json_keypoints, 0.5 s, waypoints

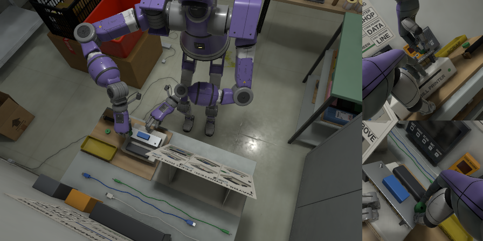R 527 -240 108, -1 -1 -100, 99 17 -1, 11, tips 16 28 124, 15 65 125, 6 44 69, -10 40 61. L 446 -152 52, 45 -27 -85, -73 44 -52, 60, tips 15 -9 124, 24 -85 126, 6 -84 125, -10 -40 66. Base. Camera 887 151 1086, -43 -15 -89, -22 97 -6
{"right": {"points": [528.0, -238.6, 227.5, 511.6, -242.6, 107.7, 542.0, -237.3, 107.4], "thumb": [16.1, 28.2, 124.0], "index": [15.3, 64.5, 125.1], "middle": [6.3, 43.6, 69.5], "ring": [-9.8, 40.3, 61.2]}, "left": {"points": [392.4, -120.3, 154.6, 416.7, -134.7, 31.3, 475.6, -169.7, 73.0], "thumb": [15.1, -9.2, 124.4], "index": [24.1, -84.7, 125.5], "middle": [5.9, -84.3, 125.0], "ring": [-9.8, -40.3, 66.3]}, "base": [0.0, 0.0, 0.000]}

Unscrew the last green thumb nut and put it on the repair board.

{"right": {"points": [527.5, -239.4, 227.6, 521.6, -248.8, 107.7, 533.7, -232.8, 107.5], "thumb": [15.0, 37.7, 121.8], "index": [16.8, 53.5, 121.9], "middle": [6.4, 43.6, 64.5], "ring": [-9.8, 41.4, 57.0]}, "left": {"points": [394.0, -120.1, 148.8, 421.2, -136.2, 28.5, 470.2, -165.1, 61.3], "thumb": [15.2, -9.3, 124.4], "index": [24.2, -84.5, 125.5], "middle": [6.2, -74.6, 124.4], "ring": [-9.7, -40.6, 66.0]}, "base": [0.0, 0.1, 0.000]}
